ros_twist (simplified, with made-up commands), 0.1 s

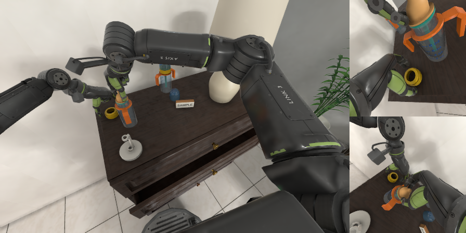R 525 50 158, 0 0 -100, 92 39 0, 33, tips 15 22 124, 24 71 126, 6 70 126, -10 41 62, -21 40 56. L 607 131 34, 1 0 -100, -49 87 0, 72, tips 15 -3 124, 24 -90 125, 6 -90 125, -10 -40 66, -21 -39 60. Base. Camera 100 -23 456, 65 -21 -73, -30 -95 0

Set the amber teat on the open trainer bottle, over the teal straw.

right_twist: {linear: {x: -0.003, y: -0.005, z: 0.050}, angular: {x: 0.10, y: 0.07, z: 0.00}}
right_gripper: {position: 0.053}
right_thumb: {thumb_x: 0.000, thumb_y: 0.000, thumb_z: 0.000}
right_index: {index_x: 0.000, index_y: 0.000, index_z: 0.000}
right_middle: {middle_x: 0.000, middle_y: 0.000, middle_z: 0.000}
right_ring: {ring_x: 0.000, ring_y: 0.000, ring_z: 0.010}
right_little: {little_x: 0.000, little_y: 0.000, little_z: 0.010}
left_twist: {linear: {x: 0.001, y: 0.000, z: -0.042}, angular: {x: 0.00, y: 0.00, z: 0.00}}
left_gripper: {position: 0.064}
left_thumb: {thumb_x: 0.000, thumb_y: -0.061, thumb_z: 0.000}
left_index: {index_x: 0.000, index_y: 0.062, index_z: 0.000}
left_middle: {middle_x: 0.000, middle_y: 0.043, middle_z: -0.001}
left_ring: {ring_x: 0.000, ring_y: 0.000, ring_z: 0.000}
left_little: {little_x: 0.000, little_y: 0.000, little_z: 0.000}
cmd_vel: {linear: {x: 0.000, y: 0.000}, angular: {z: 0.00}}
